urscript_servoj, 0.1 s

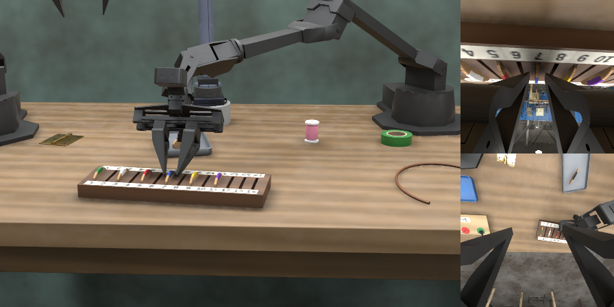R joints 42 -3 82 2 99 44, 309 -231 1084, 0 5 -100, 2 100 5, 66. L joints 64 59 40 -39 57 63, 455 -87 840, 67 -16 -72, 26 97 2, 20. Camera 1660 -96 1223, -95 8 -29, 9 100 0
servoj([0.7402, -0.0495, 1.4281, 0.0412, 1.7327, 0.7616]) # right
rq_move(0) # right
servoj([1.1115, 1.0287, 0.6908, -0.6790, 0.9926, 1.1020]) # left
rq_move(177) # left

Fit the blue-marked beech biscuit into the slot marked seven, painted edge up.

servoj([1.1207, 0.9590, 0.7475, -0.6883, 0.9983, 1.1142]) # left
rq_move(178) # left
